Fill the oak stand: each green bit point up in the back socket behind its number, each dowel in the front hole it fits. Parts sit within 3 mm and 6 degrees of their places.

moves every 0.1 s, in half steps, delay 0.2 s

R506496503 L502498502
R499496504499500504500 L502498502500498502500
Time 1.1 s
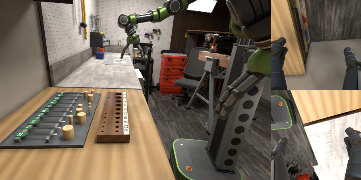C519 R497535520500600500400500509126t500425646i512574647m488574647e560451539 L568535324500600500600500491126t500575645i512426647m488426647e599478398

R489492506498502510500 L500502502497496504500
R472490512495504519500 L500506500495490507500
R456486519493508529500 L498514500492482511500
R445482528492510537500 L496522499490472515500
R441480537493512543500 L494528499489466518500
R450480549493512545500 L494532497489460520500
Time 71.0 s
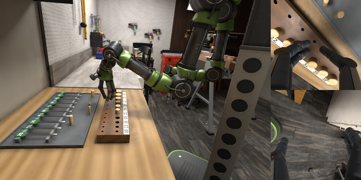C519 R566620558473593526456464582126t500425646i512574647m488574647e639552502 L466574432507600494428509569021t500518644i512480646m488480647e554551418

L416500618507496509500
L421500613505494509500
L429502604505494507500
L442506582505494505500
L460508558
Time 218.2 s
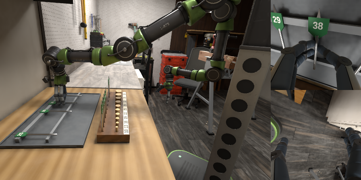C519 R566620558473593526456464582126t500425646i512574647m488574647e639552502 L409586434507596475492526596005t500512646i512490647m488491647e492512424

L502482500t500488495i500507497m500509496
L502466500
L499456506499502506500i500508497
L498452512500504512500t500490496
L496446526500506522500
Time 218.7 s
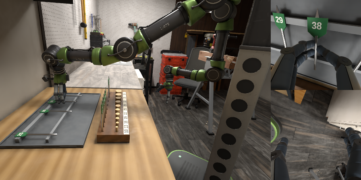C519 R566620558473593526456464582126t500425646i512574647m488574647e639552502 L409583434507596475492526596002t500510645i512490647m488492647e492513424

L496436536503508531500
L505426543504510539500
L515418547503512545500
L529416547505512547500
L541418547505512547500
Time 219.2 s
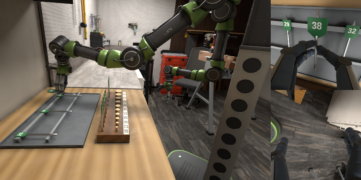C519 R566620558473593526456464582126t500425646i512574647m488574647e639552501 L408571440488596476493523597002t500510645i512490647m488492647e500522425

L552426545507510548500
L558438544507510548500
L560452540509510548500
L563464538511510546500
L563476534513508547500
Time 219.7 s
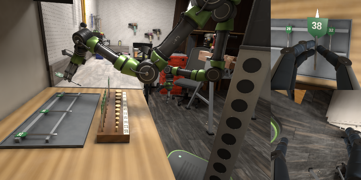C519 R566620558473593526456464582126t500425646i512574647m488574647e639552502 L416557449455588482494517598002t500510645i512490647m488492647e518537427

L562486532515506547500
L560496530515506547500
L560502528515506547500
L559506534515506547500
L558504540515508547500
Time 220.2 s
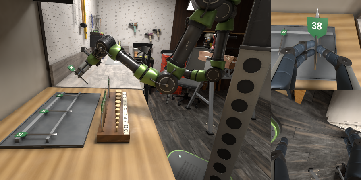C519 R566620558473593526456464582126t500425646i512574647m488574647e639552502 L427553456429570493495505600002t500510645i512490647m488492647e541548424

L559504548513512547500
L560506556513514547500
L563514561513512547500
L567524561511510548500
L574540554507502548500i500509496
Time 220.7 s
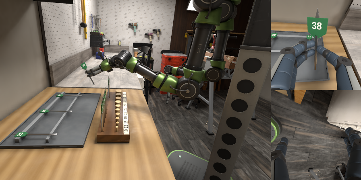C519 R566620558473593526456464582126t500425646i512574647m488574647e639552502 L438553466410544505503495600002t500510645i512490647m488492647e565552418

L583554540503494547500
L585558514498482540500
L582548491494472536500
L568522479494468525500
L552502478495472517500
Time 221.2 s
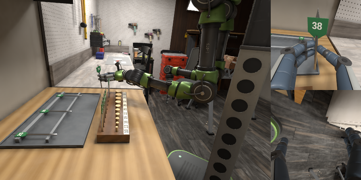C519 R566620558473593526456464582126t500425646i512574647m488574647e639552502 L453562475401514504503493600002t500510645i512490646m488492647e580551410

L540490478494474509500
L537486482493474503500
L539482482492472499500
L539488486492476497500
L532498491493482495500
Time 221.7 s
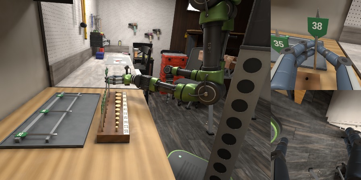C519 R566620558473593526456464582126t500425646i512574647m488574647e639552502 L463562470401503484484496599002t500510645i512490646m488492647e584550403

L521512495
L511522498498494498500
L505524497
hold
hold
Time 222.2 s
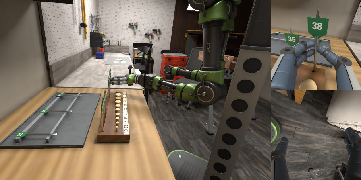C519 R566620558473593526456464582126t500425646i512574647m488574647e639552502 L468564468404505474474500596002t500510645i512490646m488492647e582550401

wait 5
L500500498
hold
hold
hold
L500498498498498498500
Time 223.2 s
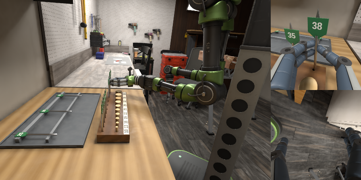C519 R566620558473593526456464582126t500425646i512574647m488574647e639552502 L468565468404505473473500596002t500510645i512490646m488492647e582550401

L500498500496494497500
L498498500494490497500
L500500502492490497500
L500506500494492497500
L502510498
L502514498
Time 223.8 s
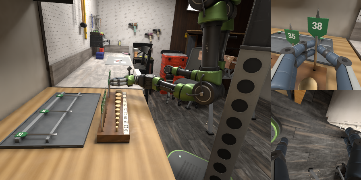C519 R566620558473593526456464582126t500425646i512574647m488574647e639552502 L468565468405506469469503595002t500510645i512490646m488492647e580550402

L502514498
hold
L500506500
hold
hold
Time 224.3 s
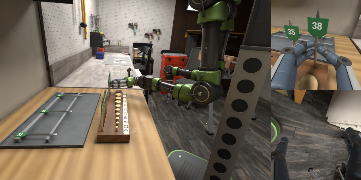C519 R566620558473593526456464582126t500425646i512574647m488574647e639552502 L468568468406506467468505594002t500510645i512490646m488492647e580551403

L502498498
L502498498
L502502498t500493498i500508497m500508497
L503510496497500504500t500495498i500506497m500506497
L503520496497500506500t500496499i500505498m500505498
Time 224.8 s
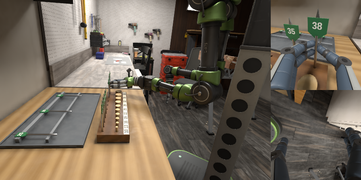C519 R566620558473593526456464582126t500425646i512574647m488574647e639552502 L468568468406506467468505595002t500510645i512490646m488492647e579551403

L503522496t500496499i500504498
L502518498497500504500t500496499i500503499m500503499
Lt500496499
Li500502499
Lt500497499
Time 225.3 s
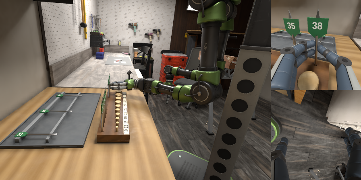C519 R566620558473593526456464582126t500425646i512574647m488574647e639552502 L468572468406503467468505594003t500512646i512490646m488492647e579551404

Lm500502499
hold
hold
Lt500499500i500501500m500501500
Lt500501500i500501500m500501500
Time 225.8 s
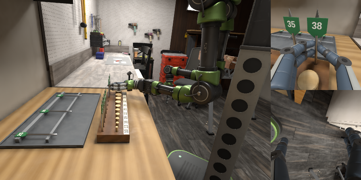C519 R566620558473593526456464582126t500425646i512574647m488574647e639552502 L468572468406503467467506594004t500511646i512490646m488491647e579551404

Lt500502500i500499500m500499500
Lt500503500i500497500m500497500
L500500498t500504500i500495500m500496500
Lm500494500
Li500498500
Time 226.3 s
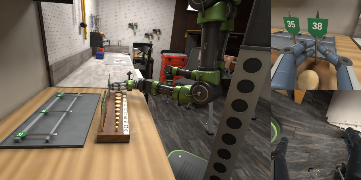C519 R566620558473593526456464582126t500425646i512574647m488574647e639552502 L468572468406503467467506594007t500514646i512489647m488490647e579551404

Lt500500499
Lm500499500
hold
hold
hold
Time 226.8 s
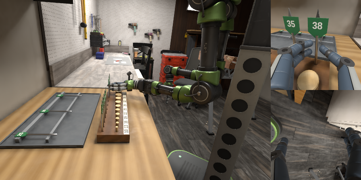C519 R566620558473593526456464582126t500425646i512574647m488574647e639552502 L468572468406503467467506594014t500516646i512485647m488485647e579551404

hold
L517498505
L533496509
L545488511502504500500
L547478510504506501500
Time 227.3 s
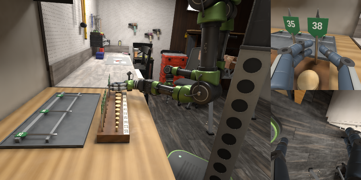C519 R566620558473593526456464582126t500425646i512574647m488574647e639552502 L468572468406503467467506594014t500516645i512485647m488485647e579551404

L540452500508514503500
L530426491511522506500
L512400478515528510500
L493388468514532514500
L473394465510530514500
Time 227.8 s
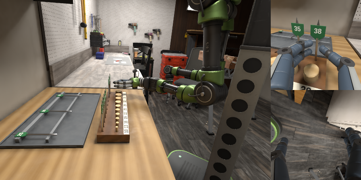C519 R566620558473593526456464582126t500425646i512574647m488574647e639552502 L476566470404503474474502596014t500516645i512485647m488485647e582549397

L459404463508530513500
L449426465505524505500
L443448467503520496500
L438464468502516490500
L430476454499514482500
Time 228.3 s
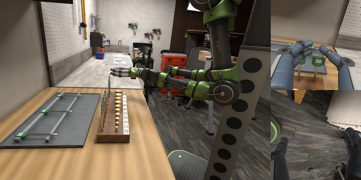C519 R567620558473593526456464582126t500425646i512574647m488574647e639552502 L471546463400497494494493600014t500516645i512485647m488485647e595546396

L420486432500510472500
L414498405498506463500
L417510385495500455500
L427522371493496452500
L441528365492490450500
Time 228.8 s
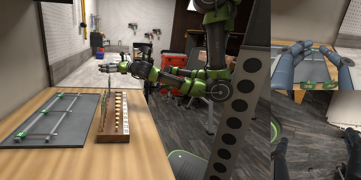C519 R566620558473593526456464582126t500425646i512574647m488574647e639552502 L456541454401510504503493600014t500516645i512485647m488485647e593549410

L451532363490488450500
L457534362490486450500
L459532362490484450500
L459528362488484449500
L457518364488486449500
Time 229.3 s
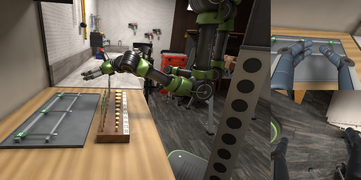C519 R566620558473593526456464582126t500425646i512574647m488574647e639552502 L443548427409542497496499600014t500516645i512485647m488485647e576552418

L449508364486488449500
L445492366486492449500
L440476367486494451500
L447460374485496453500
L459450386489496458500
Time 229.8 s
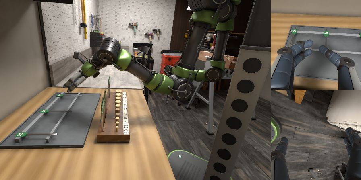C519 R566620558473593526456464582126t500425646i512574647m488574647e639552502 L433553399430570485489510599014t500516645i512485647m488485647e549550411

L476450407490496464500
L488458433494496475500
L496470459496496485500
L499484480497498493500
L501492492
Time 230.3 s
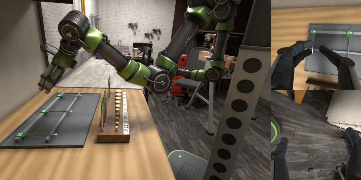C519 R566620557473593526456464582126t500425646i512574647m488574647e639552502 L425545377452585477491521597014t500516645i512485647m488485647e522538399

hold
L502496500500500500500
hold
B500500499
B504498490
B511495473
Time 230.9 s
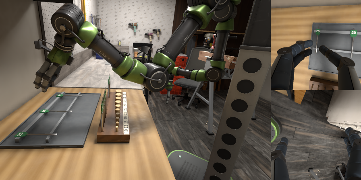C519 R566620558473593526456464582126t500425646i512574647m488574647e639552502 L425543374455586476491522597014t500516645i512485647m488485647e520536398

B518492456
B521491447
B520491450
B515493462
B507497482
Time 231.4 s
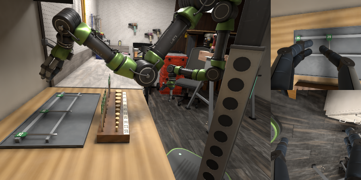C519 R576620570476593529467464587126t500425646i512574647m488574647e641552505 L413543406453586482503522597014t500516645i512485647m488485647e511536414

hold
L506498491
hold
hold
hold
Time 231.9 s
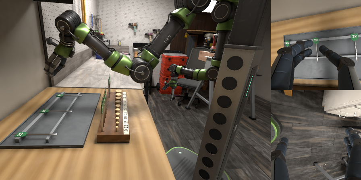C519 R581619573477593530471464589126t500425646i512574647m488574647e643552506 L410543417452586484507522597014t500516645i512485647m488485647e507536425

hold
hold
hold
L505508483501498496500
L505520468501496492500
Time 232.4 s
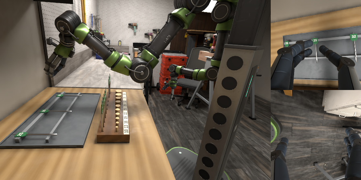C519 R581620574478593530471464589126t500425646i512574647m488574647e642552507 L410543418452586484508522597014t500516645i512485647m488485647e507536425

L507538440500492486500
L509554418501490482500
L512566397502486476500
L512574385504486474500
L513576379504484472500
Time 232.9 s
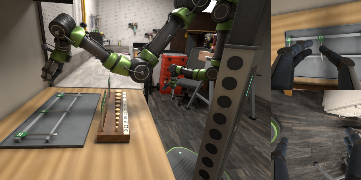C519 R581620574478593530471464589126t500425646i512574647m488574647e642552507 L410550409460590483505521598014t500516645i512485647m488485647e506535422

L513578379504484472500
L513578379504484472500
L515578381506486473500
L514576385506486473500
L513572395508488477500
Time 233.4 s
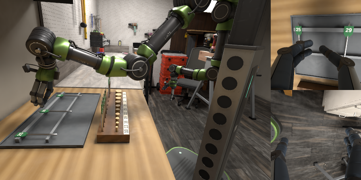C519 R581620574478593530471464589126t500425646i512574647m488574647e642552507 L413566384480596482498518598014t500516645i512485647m488485647e502530412

L511560419505490481500
L509548445504494486500
L509528471
hold
L505502497
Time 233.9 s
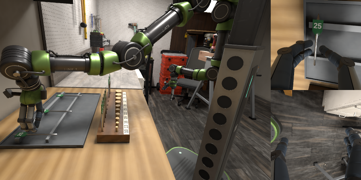C519 R581620574478593530471464589126t500425646i512574647m488574647e642552507 L414580366496599486494514599014t500516645i512485647m488485647e494516400

hold
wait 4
L502496502
hold
hold
L503500505500498500500
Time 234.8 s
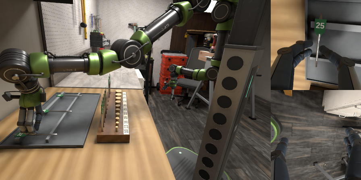C519 R581620574478593530471464589126t500425646i512574647m488574647e642552507 L415581366496599486494514599014t500516645i512485647m488485647e493515398

L503504507
L505514507500496500500
L503520505
L504522503
L502520500
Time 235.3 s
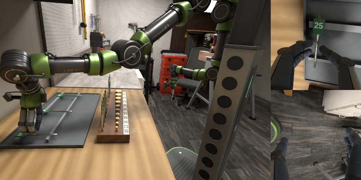C519 R581620574478593530471464589126t500425646i512574647m488574647e642552507 L415582367497599486492514599014t500516645i512485647m488485647e493515399

hold
hold
L504500501
hold
hold
